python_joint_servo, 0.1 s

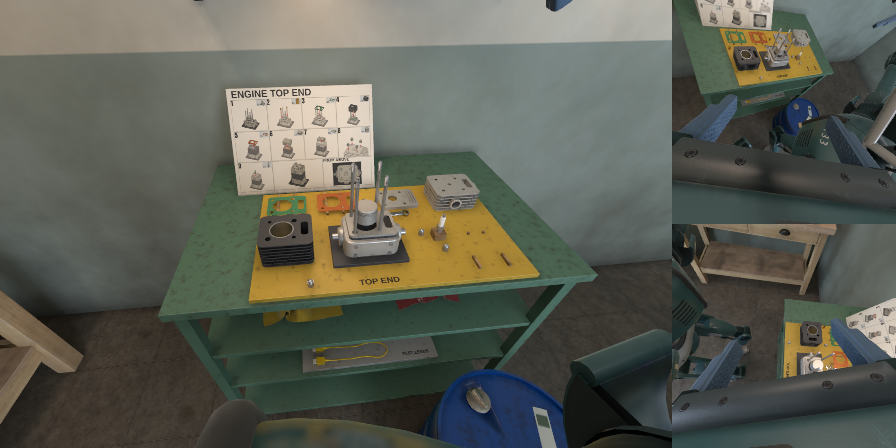R joints 118 68 -64 95 -41 94 -45, 358 -250 523, 20 76 -62, 95 0 30, 110. L joints 115 72 -31 126 -43 92 46, 204 193 512, 46 -64 -61, -67 -70 24, 110. Torso joints 374. Base. Head -17 41. Camera 106 -26 510, 72 -22 -66, -29 -96 0
right.servo_j([2.056, 1.194, -1.118, 1.651, -0.711, 1.637, -0.791])
right.gripper.move(0.110)
left.servo_j([2.015, 1.262, -0.546, 2.201, -0.749, 1.610, 0.807])
left.gripper.move(0.110)
torso.move(0.374)
base.move(0.000, 0.000, 0.000)
head.move(-0.299, 0.719)

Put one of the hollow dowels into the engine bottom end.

right.servo_j([2.055, 1.193, -1.118, 1.649, -0.710, 1.638, -0.792])
left.servo_j([2.015, 1.261, -0.547, 2.201, -0.750, 1.610, 0.808])
base.move(0.045, 0.000, 0.022)
